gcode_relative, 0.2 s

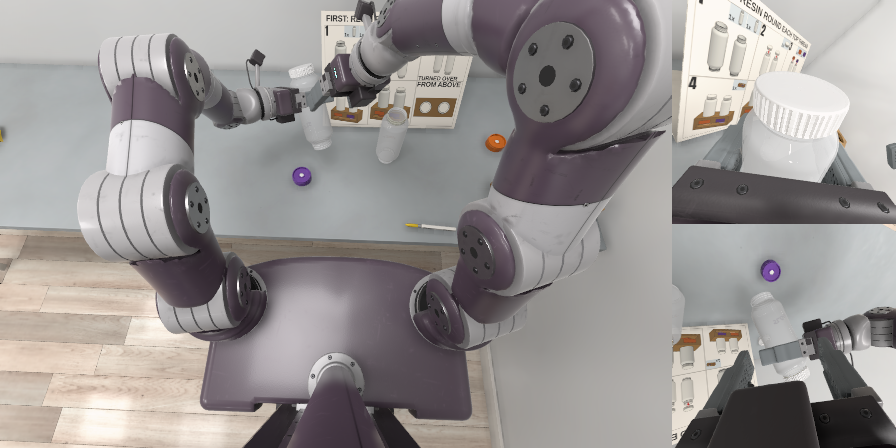R 443 23 319, 27 44 -85, -42 86 31, 78. L 547 60 233, 48 -83 -26, -63 -54 55, 70. Base. Head 2 68. Camera 0 3 769, 37 1 -93, 3 -100 0

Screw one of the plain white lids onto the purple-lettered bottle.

T2 G91 G1 X24.2 Y5.9 Z6.2 A-15.7 B17.0 C3.4 S60.9
